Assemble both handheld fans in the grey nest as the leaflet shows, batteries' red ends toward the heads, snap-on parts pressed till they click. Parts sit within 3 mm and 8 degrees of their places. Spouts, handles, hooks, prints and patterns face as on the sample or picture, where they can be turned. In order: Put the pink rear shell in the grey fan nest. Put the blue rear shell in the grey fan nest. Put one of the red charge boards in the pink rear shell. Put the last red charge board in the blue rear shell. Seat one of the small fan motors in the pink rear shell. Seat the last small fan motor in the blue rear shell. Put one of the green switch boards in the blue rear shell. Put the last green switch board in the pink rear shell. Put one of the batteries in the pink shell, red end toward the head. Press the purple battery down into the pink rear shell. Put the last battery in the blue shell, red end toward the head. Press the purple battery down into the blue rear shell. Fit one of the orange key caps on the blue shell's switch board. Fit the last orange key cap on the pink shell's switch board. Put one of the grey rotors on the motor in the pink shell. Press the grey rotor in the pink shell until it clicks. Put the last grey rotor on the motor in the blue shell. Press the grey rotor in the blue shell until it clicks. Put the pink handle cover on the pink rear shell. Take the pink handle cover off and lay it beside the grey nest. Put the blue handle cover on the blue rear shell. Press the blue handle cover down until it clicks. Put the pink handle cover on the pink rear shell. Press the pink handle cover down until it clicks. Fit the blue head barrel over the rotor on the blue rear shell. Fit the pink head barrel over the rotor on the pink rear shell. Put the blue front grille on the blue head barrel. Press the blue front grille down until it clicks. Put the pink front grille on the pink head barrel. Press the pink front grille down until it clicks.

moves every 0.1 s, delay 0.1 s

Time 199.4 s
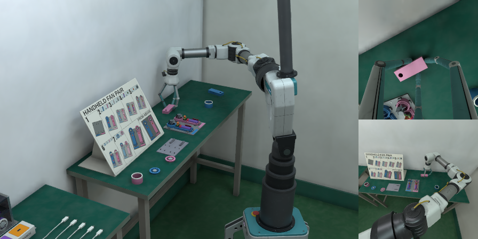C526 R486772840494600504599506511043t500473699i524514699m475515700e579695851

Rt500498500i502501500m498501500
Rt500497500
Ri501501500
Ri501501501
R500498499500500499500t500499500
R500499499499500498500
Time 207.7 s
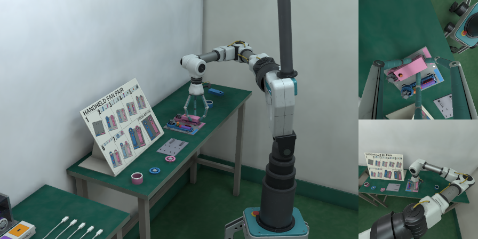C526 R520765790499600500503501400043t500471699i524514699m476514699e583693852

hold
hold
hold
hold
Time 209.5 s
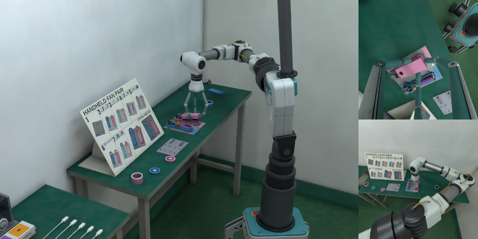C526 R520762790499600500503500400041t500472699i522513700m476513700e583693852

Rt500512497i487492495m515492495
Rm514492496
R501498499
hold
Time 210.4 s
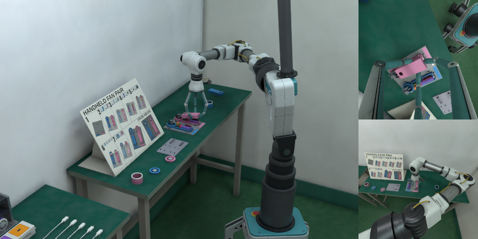C526 R520761790499600500503500400037t500474699i520512699m478513699e583693852

R501481500
R502477502
R505481509
R509488517
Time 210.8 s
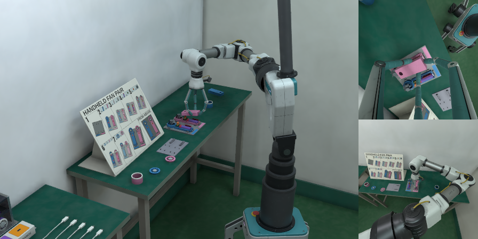C526 R520756790499600500503501400037t500474699i520512699m478513699e584692852

R514496525
R516504532
R518514535e546482505
R517523534e544485503
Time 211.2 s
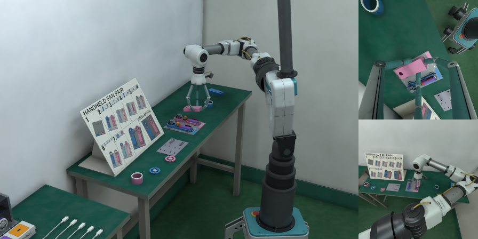C526 R524755799499600500503500400037t500474699i520512699m478513699e596686854

R514529528
R511531520
R507526512
R504519505
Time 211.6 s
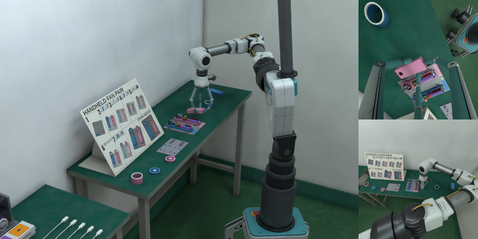C526 R528763807499600500503500400037t500474699i520512699m478513699e604684854

R502511501m513490496
R501507500
R501505499
R501505499
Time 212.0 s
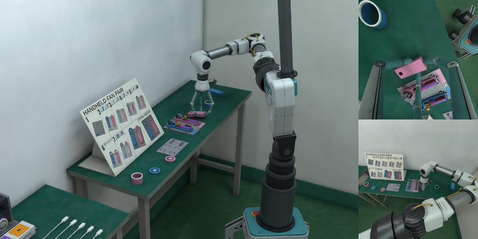C526 R529769809499600500503500400037t500474699i520512699m478513699e605683854

R501505499
R501505499
R501505499
R501504499
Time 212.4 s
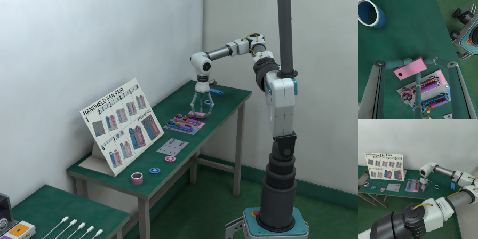C526 R529771809499600501503501400037t500474699i520512699m478513699e605684854

R501503499
hold
hold
hold
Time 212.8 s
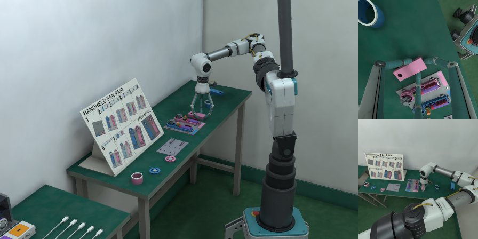C526 R529772809499600501503501400037t500474699i520512699m478513699e604684854

Rt500507498i492495497m510493497
Rt500502499i497498499m503497499
R500499499t500499500i501500500m499500500
R500498499t500499500i501501500m499501500
Rt500498500i502501500m499501500
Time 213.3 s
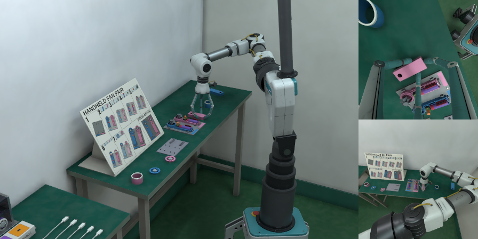C526 R529772809499600501503501400040t500472699i521513699m477514699e604684854

Rt500498500i502501500m498501500
Rt500495500i506504500m495502500
Rt500495501i507504500m495503500
hold
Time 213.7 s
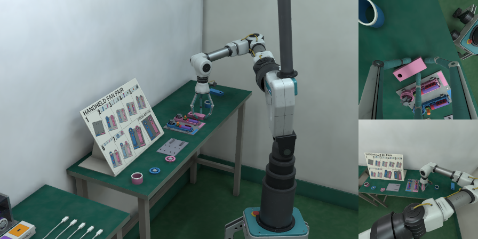C526 R529772809499600500503501400049t500468699i526516699m473516699e604684854

hold
Ri501500500m499500500
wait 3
R501497499
R501493499
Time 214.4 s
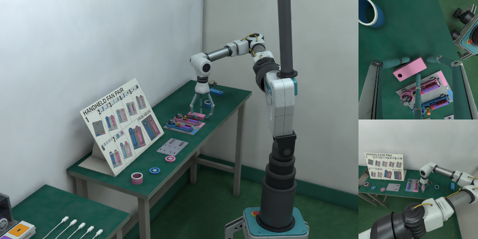C526 R529772809499600500503500400055t500466699i529517699m470517699e604684854

R501487499
R499478497500501500500
R496471495500503500500
R489472491500507500500
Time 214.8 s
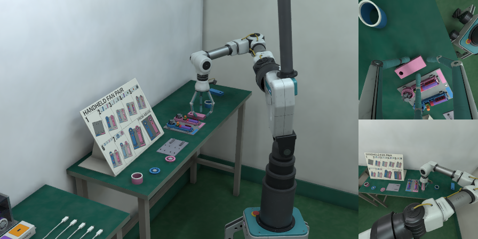C526 R528767808499600500502500400055t500466699i529517699m470517699e604683854

R481477487500512500500
R473484481500517500500
R466489477500521500500
R463493475500524499500
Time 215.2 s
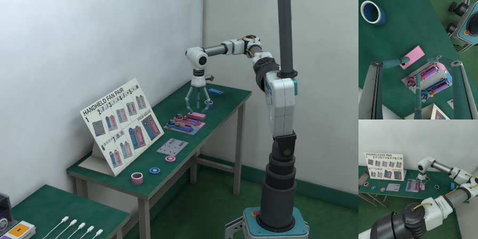C526 R520761804499600500485500401055t500466699i529517699m470517699e594688854

R462494474499524499500
R465496476500523500500
R470498479500520500500
R479505484500514500500
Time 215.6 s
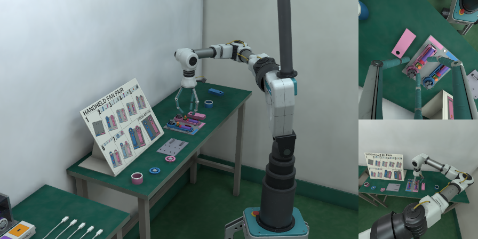C526 R508760796500600500460500408055t500466699i529517699m470517699e578694851

R487511490500509500500
R494514495
R498513497
R500508498
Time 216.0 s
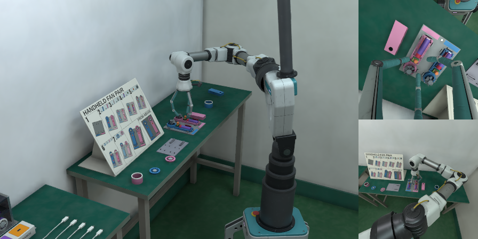C526 R505764794500600500453500412055t500466699i529517699m470517699e574696849

R501504499
R501501499
hold
hold
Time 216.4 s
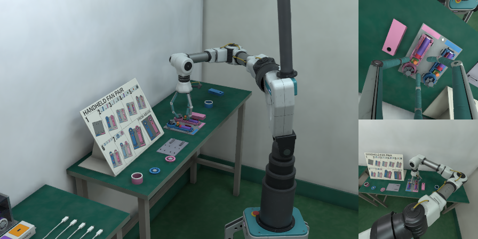C526 R505765794500600500453500412055t500466699i529517699m470517699e574697849

hold
R501501498
R501503498
R501505497
R501505498
R501505498
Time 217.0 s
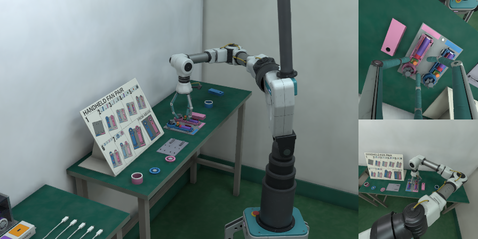C526 R505767793500600500453500412055t500466699i529517699m470517699e574697849

R501504498
R500502498
R499500497
R499499497
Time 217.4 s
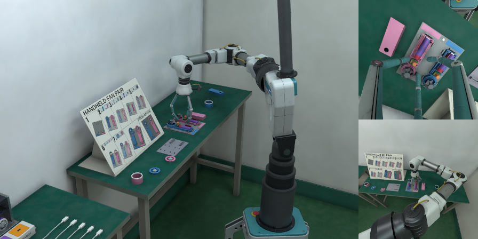C526 R505768793500600500453500412055t500466699i529517699m470517699e573698849

R499499497
R500499497
R501499498
R502499500
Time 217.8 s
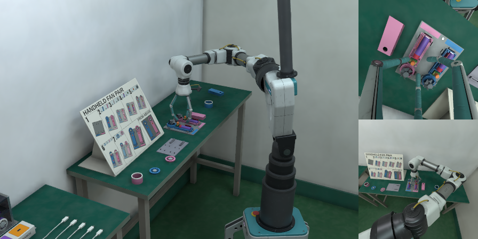C526 R504768792500600500453500412056t500466699i529517699m470517699e573698849

R503498502
R503496503
R503494502
R502492500
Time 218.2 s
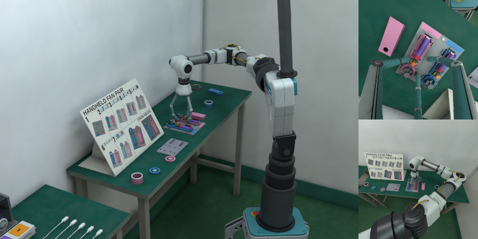C526 R505768793500600500453500412056t500466699i529517699m470517699e574697849

R501491499
R501493499
hold
hold
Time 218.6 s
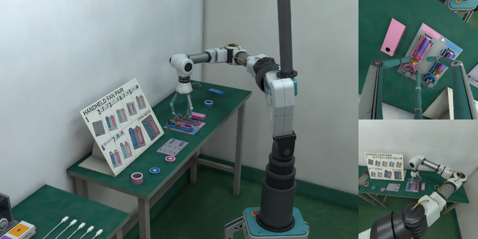C526 R505766793500600500453500412056t500466699i529517699m470517699e574697849

hold
R501493499
R501488500
R502482503500499501500
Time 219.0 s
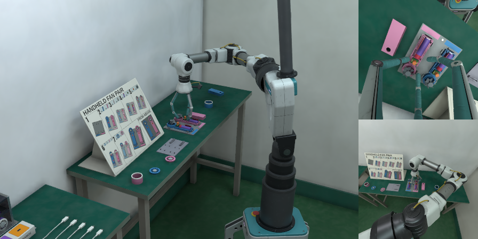C526 R505765793500600500453500412056t500466699i529517699m470517699e574697849

R505480509500497500500t500502500i498499500m502499500
R511484521500492500500t500504499i495497499m505497499
R516491534500487500500t500502500i499499500m501499500
R521497547500483500500t500503500i496498500m503498500
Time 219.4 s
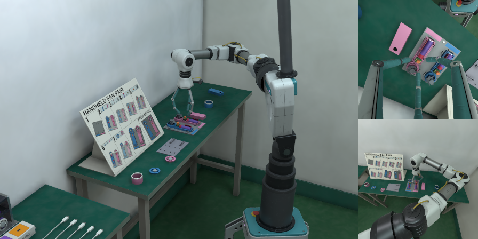C526 R507760799500600500459500409049t500469699i526515699m474515699e579694851

R526501556500479500500t500499501i501501501m499501501
R528502562500477500500t500499500
R529502564501477500500i502501500
R529501565501476500500e554478502
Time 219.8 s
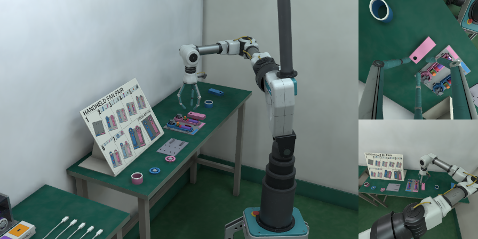C526 R516760819500600500483500402050t500468699i527516700m473516700e598686854

R529502566501476500500
R529502565500476500500
R529502566500476500500
R529502565500476500500
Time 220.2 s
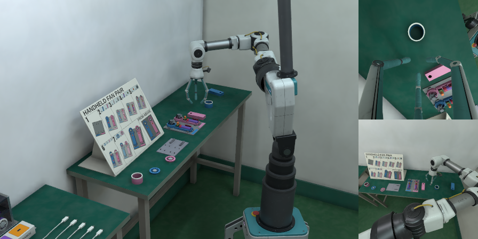C526 R524761838500600500506500400050t500468699i527516699m473516700e610681854

R529502566501476500500
R529502565501476501500e525493495
R529502566501476501500
R529502565501475500500
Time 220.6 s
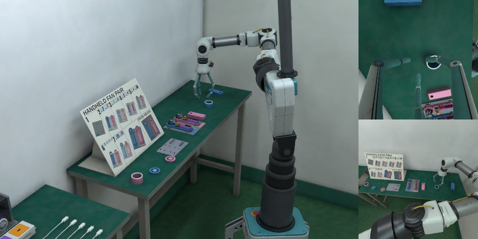C526 R534763862500600500535500406050t500468699i527516699m473516700e622676851

R530502565501475500500
R529502565501476500500
R529502564501476500500e503504500
R527502560501478500500e499507501
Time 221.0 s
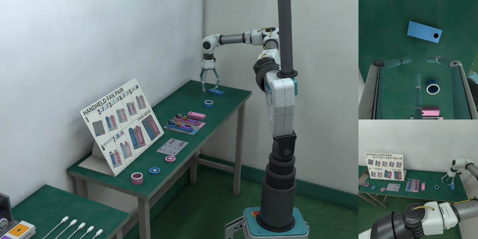C526 R543764883500600500559500419050t500468699i527516699m473516700e626675851

R524501552501480500500e496508502
R518500539500485500500
R512500526501490500500
R507501514501494500500
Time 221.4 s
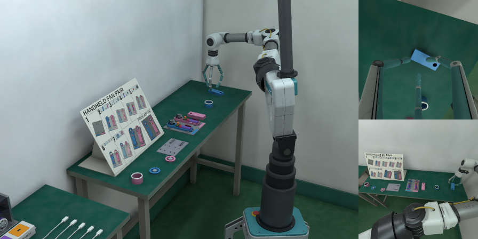C526 R550765898500600499573499432050t500468699i527516699m473516700e625676851

R504502505
R502502501
R501501499
hold
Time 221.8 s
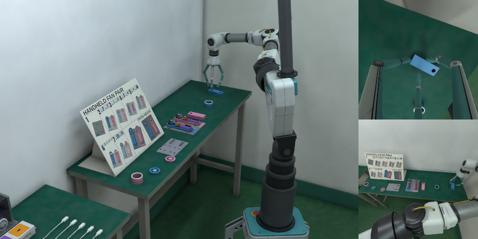C526 R551766900500600500575500434050t500468699i527516699m473516700e625677851

hold
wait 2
R501501499
R501504499
R501510499
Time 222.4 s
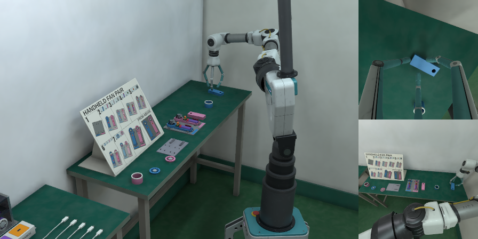C526 R551767900500600500575500434050t500468699i527516699m473516700e625677851

R500513499
R500513498
R500510498
hold
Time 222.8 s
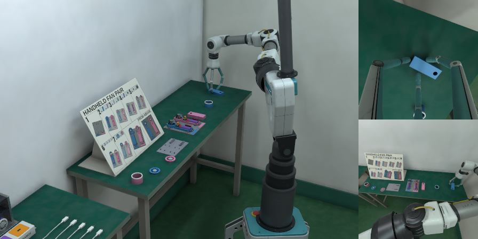C526 R550771900500600500575500434050t500468699i527516699m473516700e624677851

hold
hold
Rt500502500i498498500m503498500
Rt500505500i496497500m505497500
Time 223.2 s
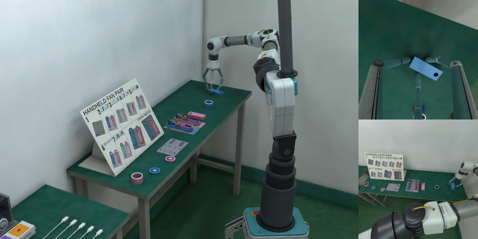C526 R550772900500600500575500434050t500468699i527516699m473516700e624677851

hold
Rt500504500i496498500m505497500
Rt500501500i499500500m502499500
Rt500504499i493496498m507496498
Rt500509498i488493496m512493496
Rt500511497i485492495m515492495
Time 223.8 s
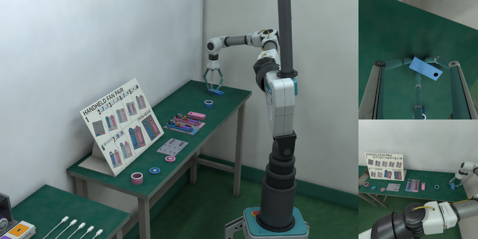C526 R550772900500600500575500434040t500473699i524513699m478513700e624677851

Ri486493496
hold
hold
R501494499
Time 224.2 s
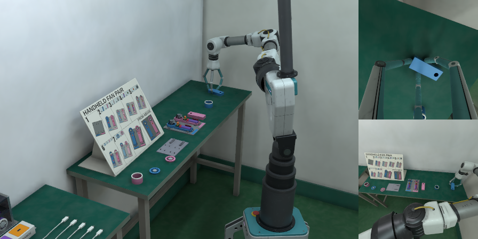C526 R550772900500600500575500434038t500475699i523513699m478513699e624677851

R501488497500499500500
R499478491500494500500
R496472482500488500500
R491473468500477500500e506498498
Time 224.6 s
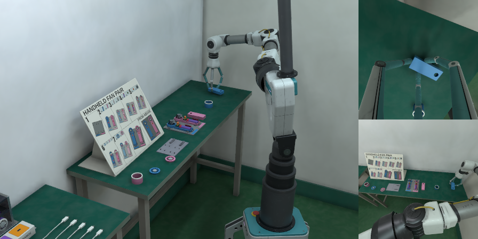C526 R550767898500600500578500438038t500475699i523513699m478513699e626676851

R487479454500467500500e507499498
R484487444500459500500e505501499
R482491437499454500500e501501500
R481494434499452500500e498503501
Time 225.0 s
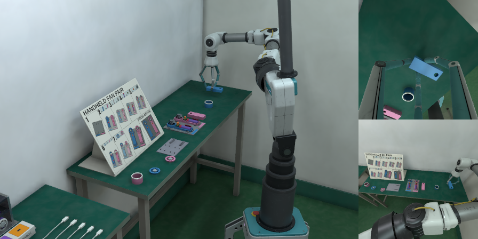C526 R545762882500600501597500475038t500475699i523513699m478513699e628675850

R480495432499451500500e494504502
R480495432500450500500e491505503
R481495432500450500500e487506504
R481495432499450500500
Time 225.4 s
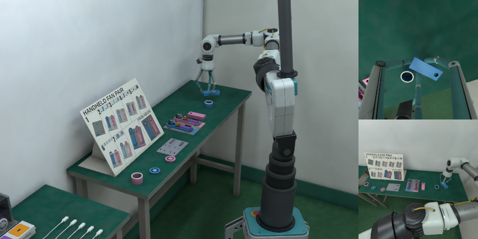C526 R538760860500600501595500530038t500475699i523513699m478513699e626676851

R481496432499450500500
R480496432499450500500
R480495432499450500500
R481495432500451500500
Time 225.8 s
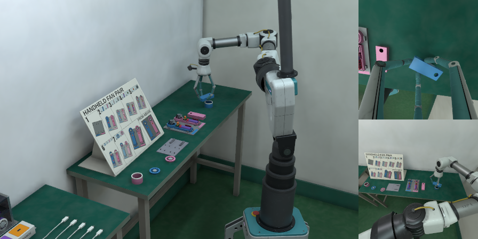C526 R531759838500600500564500577038t500475699i523513699m478513699e619679853

R481496432500451500500
R481496432499450500500
R481496432499450500500
R481495432499450500500i485494496m515493495
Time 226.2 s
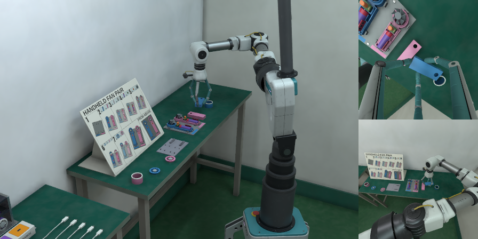C526 R524759816500600500513500599038t500475699i523513699m478513699e605683854

R481495432500451500500
R481495432500451500500
R480495432500451500500
R481496433499451500500e436519484
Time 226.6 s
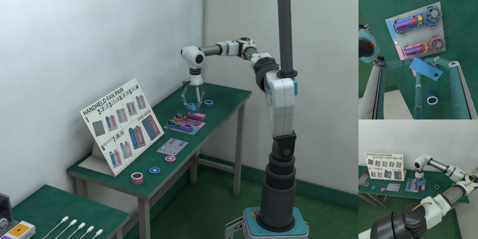C526 R517757795500600500458500591038t500475699i523513699m478513699e584691852

R481496435499452500500e437516480
R484497442500458501500
R487500452500465501500
R491508467500476501500
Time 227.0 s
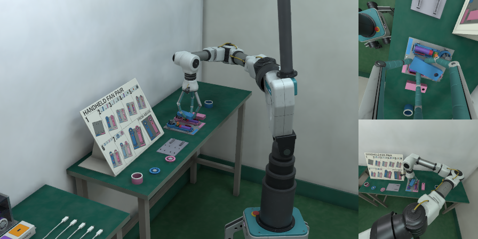C526 R511757775500600500420500560038t500475699i523513699m478513699e564696845

R496514480500485500500
R499516490
R500513496
R501508498
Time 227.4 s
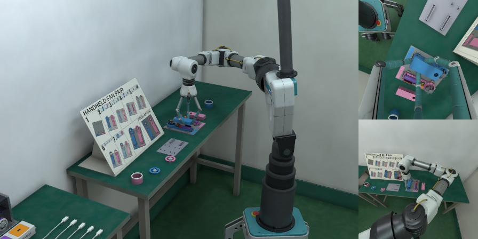C526 R510762771500600500413500549038t500475699i523513699m478513699e559699843

R501505499
hold
R501501499
hold
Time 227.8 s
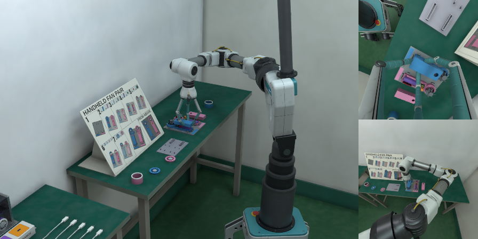C526 R510763771500600500413500549038t500475699i523513699m478513699e560699843

R501500499
hold
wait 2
R501500499501500501500
R502501499t500508498m516494495
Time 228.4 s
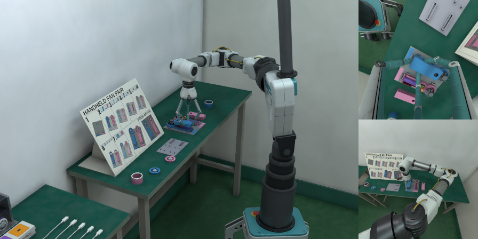C526 R510764771500600500413500549038t500475699i523513699m478513699e560699843

R502502499
R502504499
R501506499
R501507499
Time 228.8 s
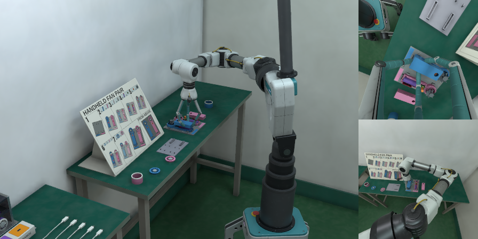C526 R510765771499600501413499549038t500475699i523513699m478513699e560700843

R500507499
R501506499
hold
R501501499
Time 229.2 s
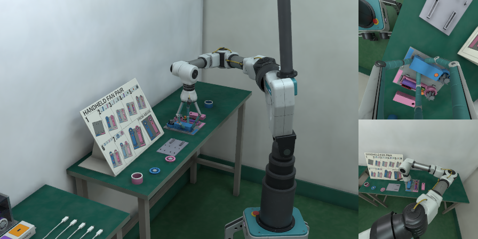C526 R510768771499600501413499549038t500475699i523513699m478513699e560701843

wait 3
Rt500506499i489495497m512495497
Rt500502499i496498499m504498499
Rt500499500i501500500m499500500
Rt500499500i501501500m499501500
Rt500498500i501501500m499501500
Rt500498500i502501500m498501500
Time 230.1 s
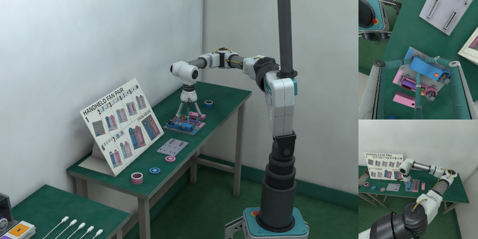C526 R510768771499600501413499549042t500473699i525514699m477514699e560701843

Rt500497500i502501500m498502500
Rm497502500
Rt500498500i501501500m498501500
R501498499t500498501
Rm499500500
R501496499
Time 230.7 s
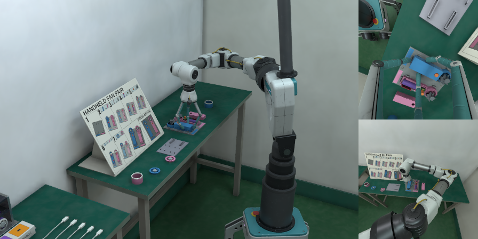C526 R510768771499600501413499549050t500468699i527516699m473516699e560701843

R501493499
R501490499
R501488499
R501488499
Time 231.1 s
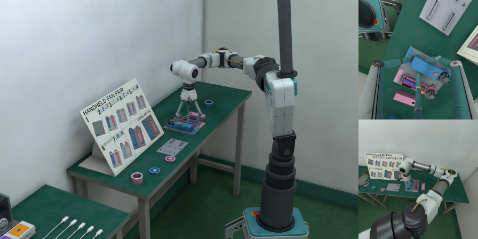C526 R510765771499600501413499549050t500468700i527516699m473516699e560700843

R501490499
R501493499
hold
hold
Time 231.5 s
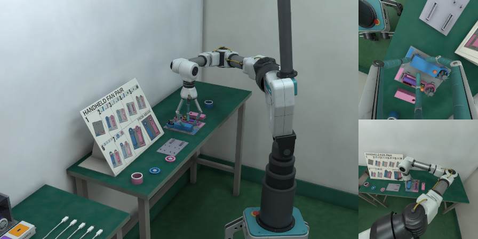C526 R510763771499600501413499549050t500468700i527516699m473516699e560699843

hold
Rt500503500i498499500m502498500
R500499499t500509500i493496500m507496500
R498499500t500512500i490494500m510494500
R496499501t500512500i490494500m510494500
